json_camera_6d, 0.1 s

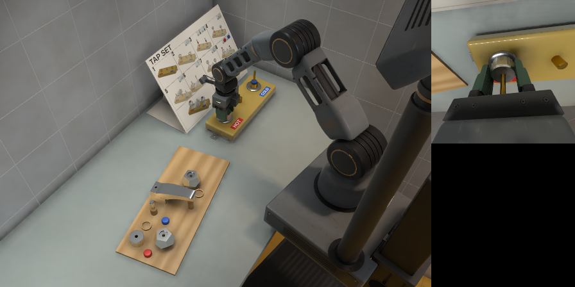R 34 -113 1453, 0 65 76, 49 -66 57, 43. Base. Camera 1938, 0 -65 -76
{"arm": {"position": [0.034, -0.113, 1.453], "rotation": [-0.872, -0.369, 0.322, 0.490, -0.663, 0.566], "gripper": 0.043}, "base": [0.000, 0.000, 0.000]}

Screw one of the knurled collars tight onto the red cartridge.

{"arm": {"position": [0.033, -0.113, 1.453], "rotation": [-0.822, -0.429, 0.373, 0.569, -0.626, 0.533], "gripper": 0.033}, "base": [0.000, 0.000, 0.000]}
